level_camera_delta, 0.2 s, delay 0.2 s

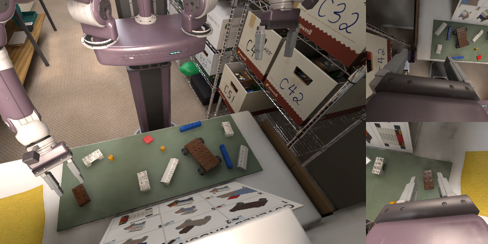R -309 562 193, 42 75 -51, -77 0 -63, 50. L 305 317 534, 10 91 -41, -98 2 -20, 94. Base. Camera 645, 4 79 62, 100 -5 0

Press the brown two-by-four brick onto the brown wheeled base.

R513539488501500499500 L500500499500500500500 B500500500
